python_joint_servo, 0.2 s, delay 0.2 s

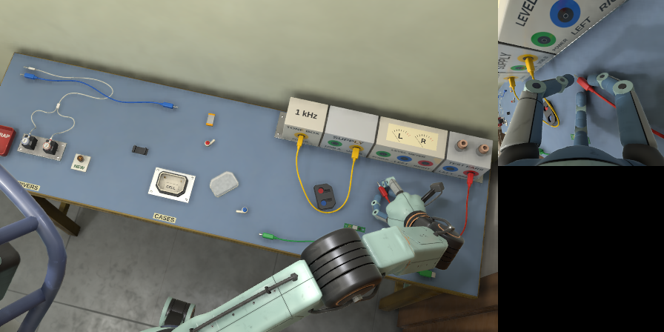R joints 46 53 79 -114 -58 -129, 517 -327 23, 56 43 -71, -56 -45 -70, 26, tips 0 -21 146, 18 10 147, -19 11 146. Torso joints 234. Base. Camera 35 -135 1323, 31 11 -94, 34 -94 1
arm.servo_j([0.805, 0.917, 1.386, -1.993, -1.020, -2.260])
arm.gripper.move(0.026)
arm.move_thumb(0.000, -0.021, 0.146)
arm.move_index(0.018, 0.010, 0.147)
arm.move_middle(-0.019, 0.011, 0.146)
torso.move(0.234)
base.move(0.000, 0.000, 0.000)

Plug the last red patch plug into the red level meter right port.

arm.servo_j([0.797, 0.934, 1.377, -1.985, -1.011, -2.265])
arm.gripper.move(0.012)
arm.move_thumb(0.000, -0.013, 0.146)
arm.move_index(0.010, 0.006, 0.147)
arm.move_middle(-0.013, 0.008, 0.147)
base.move(0.000, 0.000, 0.001)
